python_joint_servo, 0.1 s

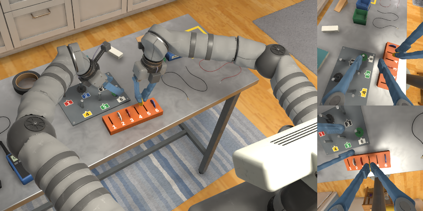R joints 90 15 -93 73 -114 96 -155, 610 -8 95, 1 14 -99, 6 -99 -14, 2. L joints 94 24 -110 62 -64 61 -72, 696 61 91, 11 -56 -82, -98 -22 1, 52. Camera -58 352 1005, 52 -34 -78, -44 -89 10
right.servo_j([1.578, 0.267, -1.626, 1.273, -1.986, 1.668, -2.703])
right.gripper.move(0.002)
left.servo_j([1.648, 0.421, -1.927, 1.080, -1.124, 1.073, -1.253])
left.gripper.move(0.052)

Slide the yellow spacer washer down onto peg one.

right.servo_j([1.509, 0.308, -1.513, 1.292, -1.910, 1.580, -2.702])
right.gripper.move(0.000)
left.servo_j([1.583, 0.610, -1.810, 1.252, -1.031, 1.037, -1.383])
